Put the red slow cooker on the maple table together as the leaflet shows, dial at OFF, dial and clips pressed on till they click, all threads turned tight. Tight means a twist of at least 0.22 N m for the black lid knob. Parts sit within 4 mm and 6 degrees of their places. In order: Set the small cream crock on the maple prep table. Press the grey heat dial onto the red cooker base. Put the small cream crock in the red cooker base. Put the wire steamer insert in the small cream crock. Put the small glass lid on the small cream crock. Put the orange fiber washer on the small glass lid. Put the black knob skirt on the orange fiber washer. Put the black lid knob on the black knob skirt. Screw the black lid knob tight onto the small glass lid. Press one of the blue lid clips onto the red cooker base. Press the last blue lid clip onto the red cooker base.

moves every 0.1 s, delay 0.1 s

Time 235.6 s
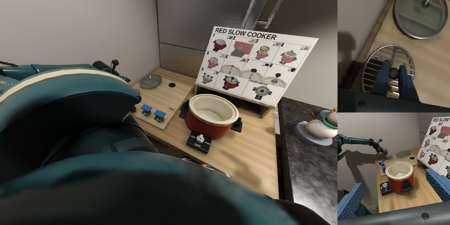C548 R620540280425517563564500576110e611569204 L437606395518582555595500469017e394536302 E550549

hold
hold
L503486498500501500500e498501494
Re500499499 L509471496500504500500e497499492
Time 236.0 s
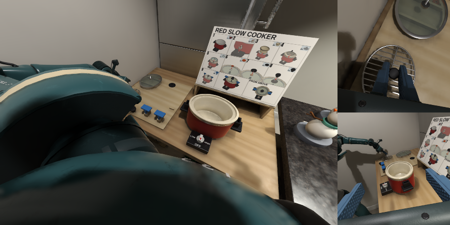C548 R620540280425518563564500576110e611569204 L437605395518582554595500469017e394536302 E550549

L522465490500510500500
L534466484500515500500
L540467482500518500500
L542467481500519500500e501501503
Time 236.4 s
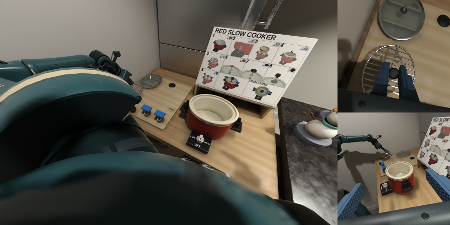C548 R620541280425517563564500576110e611569204 L448591390527582551589500454017e394534300 E550549

L542467481500518500500
L541467481500518499500
L542468480500519499500
L541469480500519500500e507503518
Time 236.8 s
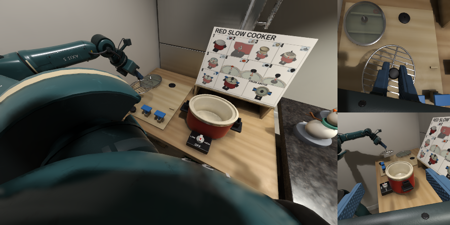C548 R620541280425517563564500576110e611569204 L467576382540582541572500431017e395534304 E550549

L543471479500519500500e509503522
L544475479500519500500e512502526
L545481478500519500500e515501529
L547486477500518499500e518502531
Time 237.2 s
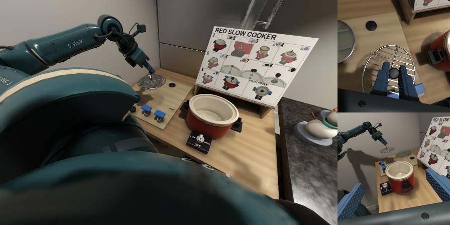C548 R620540280425518563564500576110e611569204 L485564373549582529550500413017e400535315 E550549

L549491476500518499500e521501532
L549496475499519500500e524501534
L550499474499519500500
L550500475500518499500
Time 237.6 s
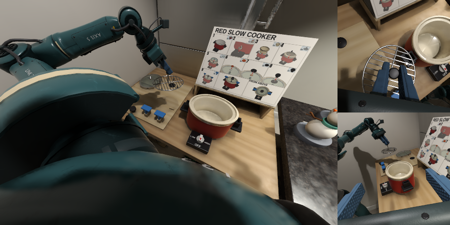C548 R620541280425518563564500576110e611569204 L507561362555582513523500403017e411535330 E550549

L549500475500518499500
L549500475500519500500
L548501475500518500500
L548503475500518499500
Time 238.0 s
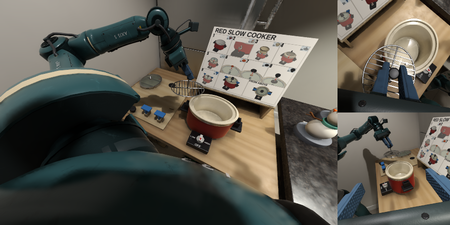C548 R620541280425518563564500576110e611569204 L529561351557582497495500400017e428536344 E550549

L546508475500518499500
L543514477500518500500
L534518482500515500500e535504512
L524518487500511499500e525503507
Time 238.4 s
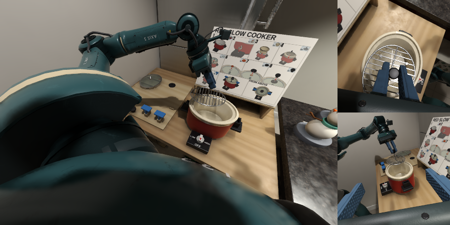C548 R620541280425518563564500576110e611569204 L548566341554582482469499405017e447538352 E550549

L512511493500506499500
hold
hold
hold
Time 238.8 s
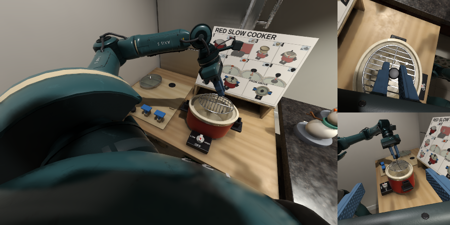C548 R620540280425518563564500576110e611569204 L553570338553582478461500408017e450538353 E550549

hold
hold
L500500500
hold
